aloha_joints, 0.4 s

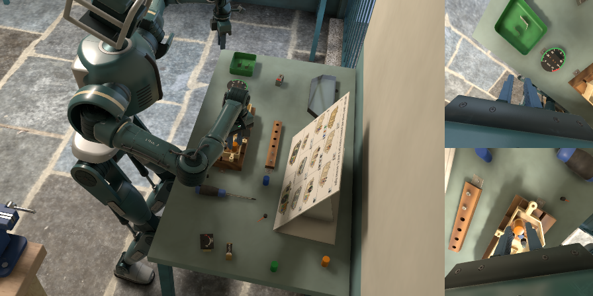R joints 81 18 -84 99 -98 94 -54, 419 -13 82, 0 0 -100, -72 -69 0, 28. L joints 120 107 -105 126 -89 106 -132, 270 450 150, 1 0 -100, 46 -89 1, 22. Torso joints 379. Base. Camera 579 -1102 1256, -12 66 -74, 98 21 3
[2.091, 1.866, -1.826, 2.199, -1.548, 1.844, -2.310, 0.20, 1.418, 0.309, -1.468, 1.720, -1.704, 1.646, -0.941, 0.26, 0.379, 0.000, 0.000, 0.000]

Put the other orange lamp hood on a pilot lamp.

[2.091, 1.865, -1.826, 2.199, -1.548, 1.844, -2.310, 0.20, 1.460, 0.355, -1.424, 1.739, -1.654, 1.704, -0.744, 0.31, 0.379, 0.000, 0.000, 0.000]
